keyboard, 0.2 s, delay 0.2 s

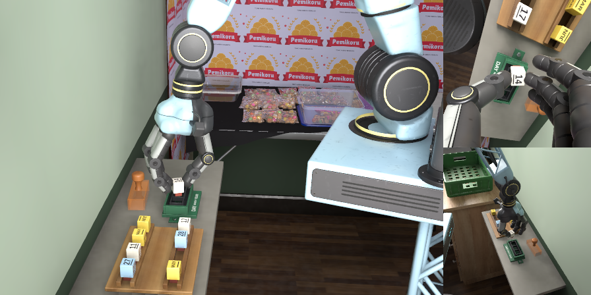R -81 506 1061, -10 99 -4, -95 -11 -29, 16, tips 0 -20 176, 30 31 178, 0 20 179, -30 31 178. Camera 599, 1 38 92, 100 -2 0

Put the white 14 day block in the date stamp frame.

> a1 f8 w4 e4 x15
